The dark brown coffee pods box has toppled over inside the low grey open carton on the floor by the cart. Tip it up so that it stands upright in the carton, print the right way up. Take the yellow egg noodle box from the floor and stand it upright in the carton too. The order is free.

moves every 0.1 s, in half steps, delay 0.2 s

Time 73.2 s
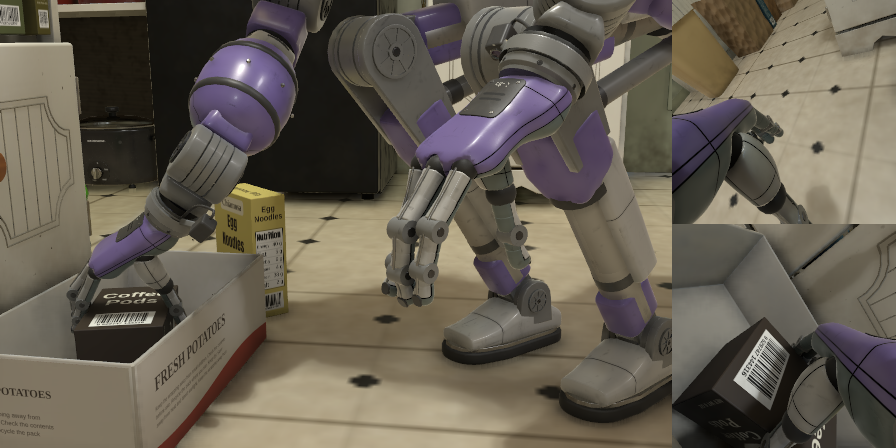C513 R435580479499596527400500496096t514487622i521608623m504602626r488602622e486482517 L520539391500600500583500556096t515512623i521394624m504394625r487393622e611466411

R497508499502524499500
R497514497501518502500
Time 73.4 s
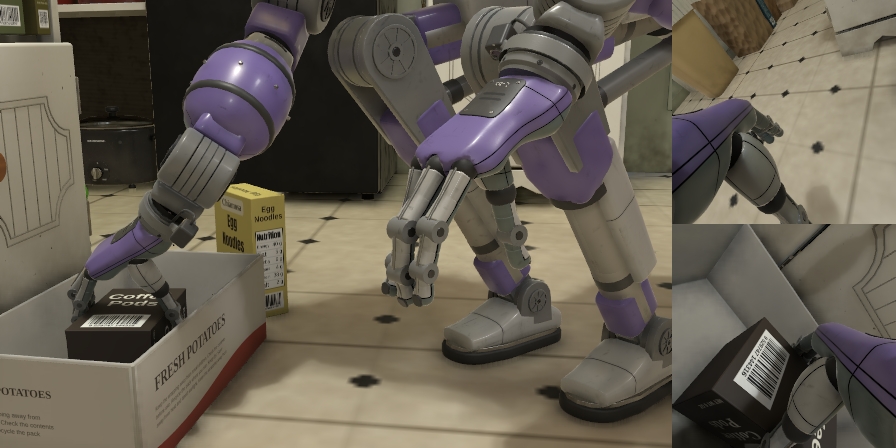C513 R435580479503596527400500510096t514487622i521608623m504602626r488602622e486483513 L520539391500600500583500556096t515512623i521394624m504394625r487393622e611466411

R500514500501510502500
hold
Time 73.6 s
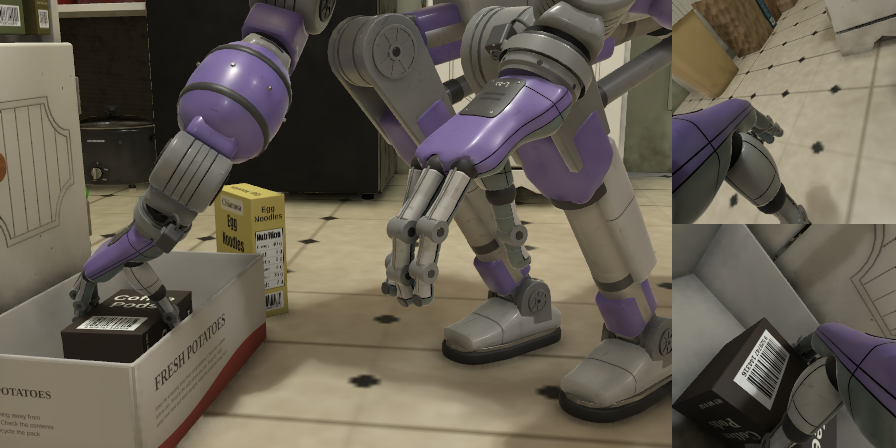C513 R434581478506596527402501519096t514487622i521608623m504602626r488602622e486483508 L520539391500600500583500556096t515512623i521394624m504394625r487393622e611466411

Rt500519504i499488503
R500500500
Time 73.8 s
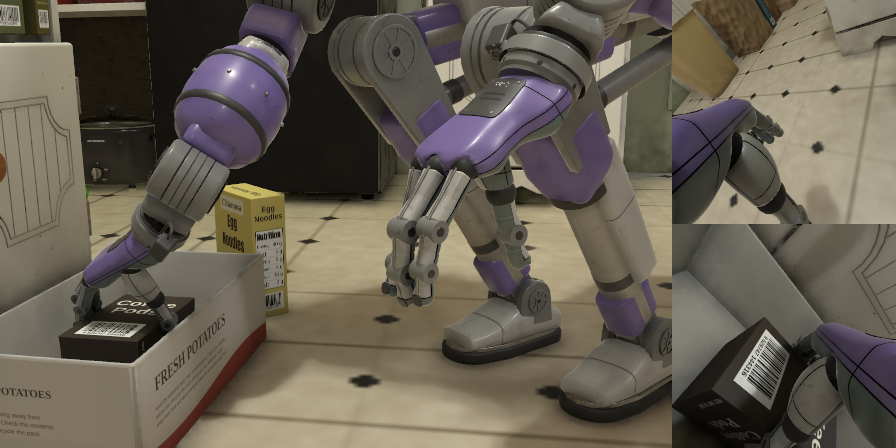C513 R434583478506596527403500523096t514487622i521608623m504602626r488602622e485483505 L520539391500600500583500556096t515512623i521394624m504394625r487393622e611466411

hold
hold
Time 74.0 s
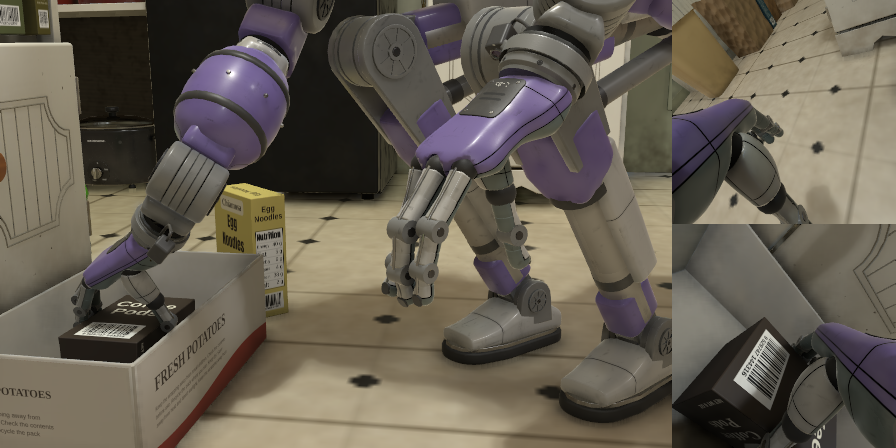C513 R434583478506596527403500524096t514487622i521608623m504601626r488602622e485483505 L520539391500600500583500556096t515512623i521394624m504394625r487393622e611466411

hold
Re511504495
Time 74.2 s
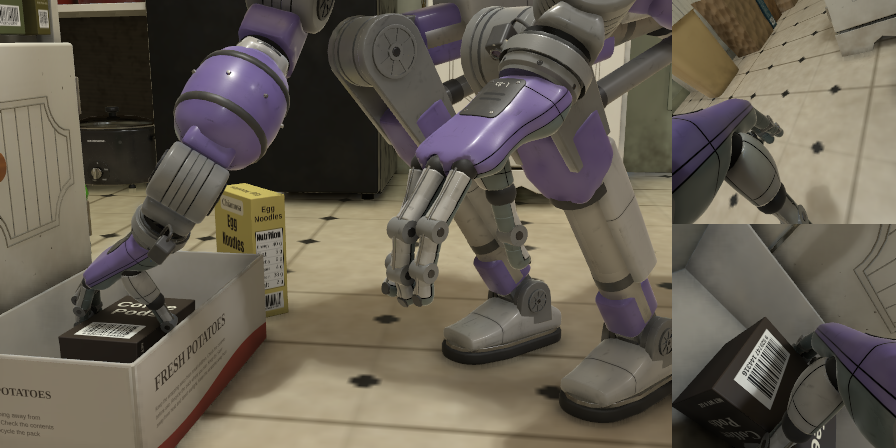C513 R434583479506596527403500524096t515487623i521607623m504602626r488602622e485483505 L520539391500600500583500556096t515512623i521394624m504394625r487393622e611466411

Re524506490
Re529508487
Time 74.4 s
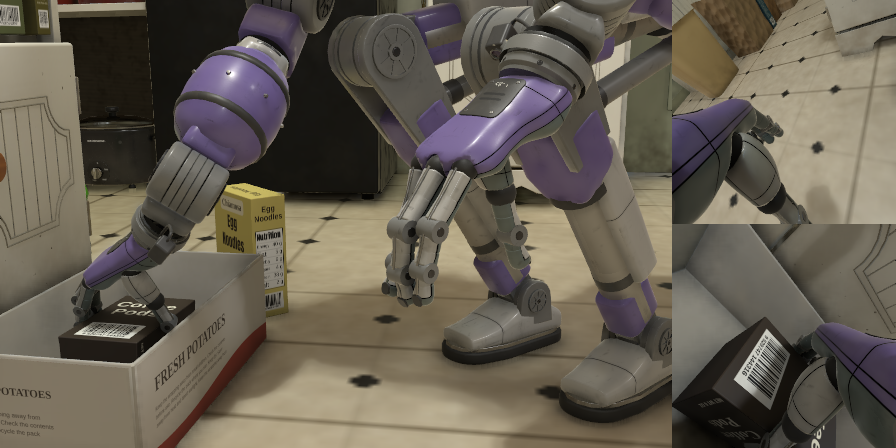C513 R434583479506596527403500523096t515487623i521607623m504602626r488602622e485483505 L520539391500600500583500556096t515512623i521394624m504394625r487393622e611466411

Re528506485
Re528506483
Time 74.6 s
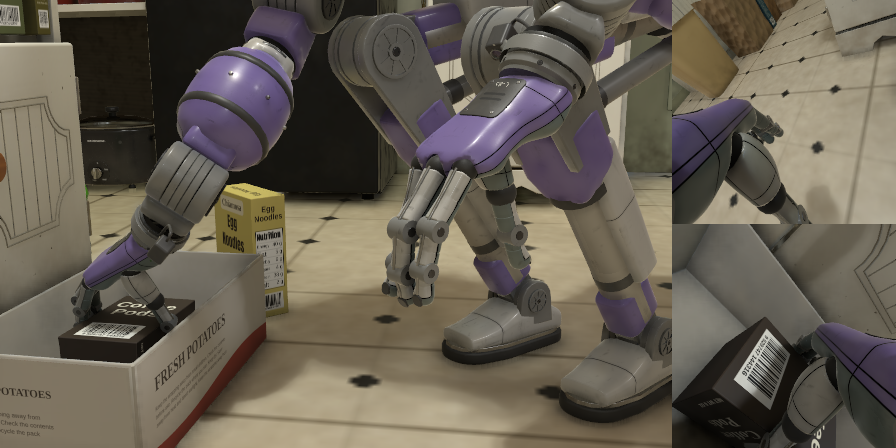C513 R434583479507596527403500524096t515487623i521607623m504602626r488602622e487483504 L520539391500600500583500556096t515512623i521394624m504394625r487393622e611466411

Re527504482
Rt499512503i500494502m500495500r500497501e521504484
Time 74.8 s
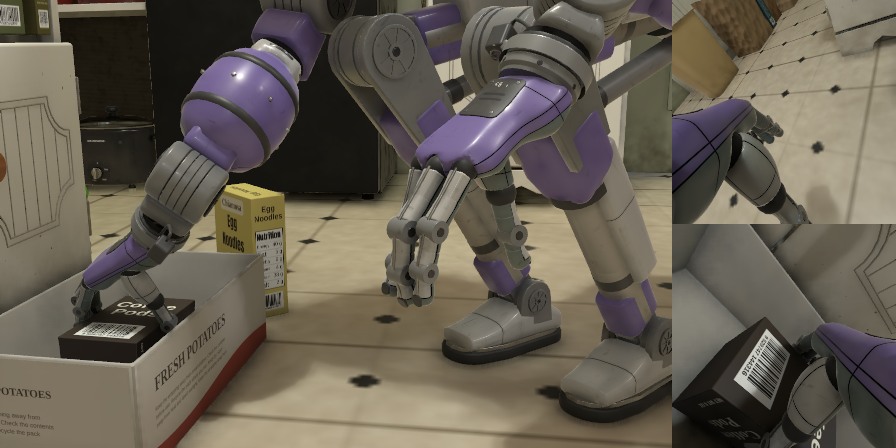C513 R434583479507596527403500524096t515487623i521607623m504602626r488602622e490484502 L520539391500600500583500556096t515512623i521394624m504394625r487393622e611466411

R500498500t500503501i500499501m500499500r500499500
R500496500t500499500i500501500m500501500r500501500
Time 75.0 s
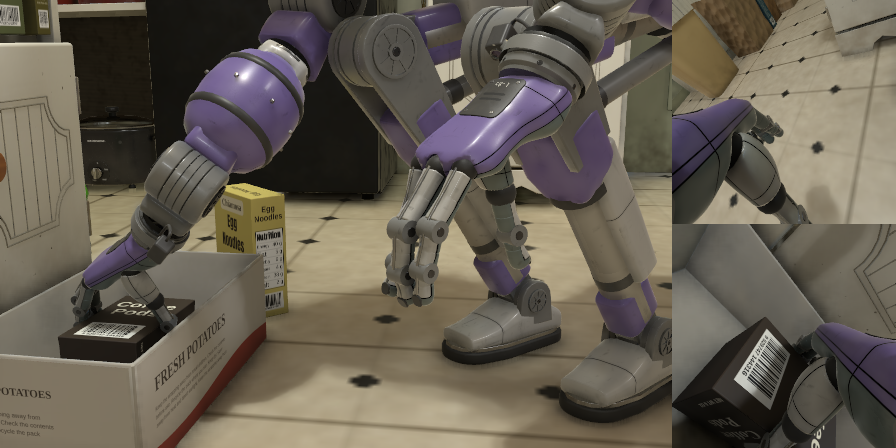C513 R434583479507596527403500523096t515487623i521607623m504602626r488602622e493484500 L520539391500600500583500556096t515512623i521394624m504394625r487393622e611466411

Ri500500499m500501500r500502500
Rt500501500i500500499m500502500r500502500
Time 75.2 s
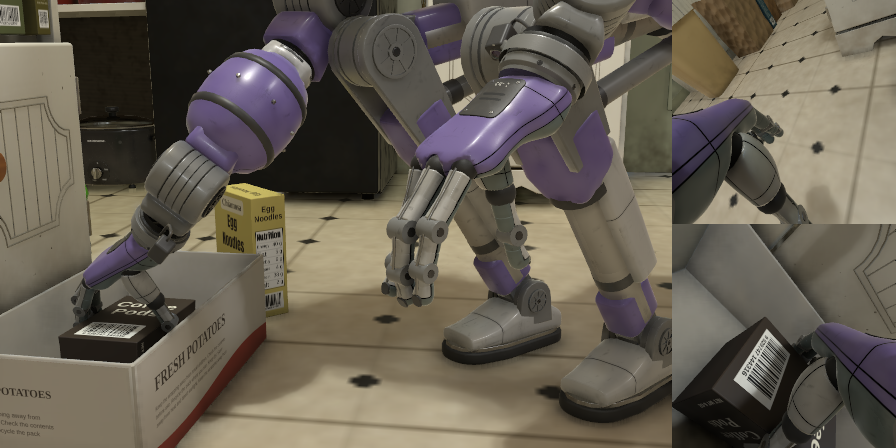C513 R434583479506596527403500523096t515485622i521609622m504602626r488602622e494485499 L520539391500600500583500556096t515512623i521394624m504394625r487393622e611466411

R499500503494500501500t500501500i500501498m500502500r500502500
R501502506488500503500t500496498i500507496m500508497r500507497
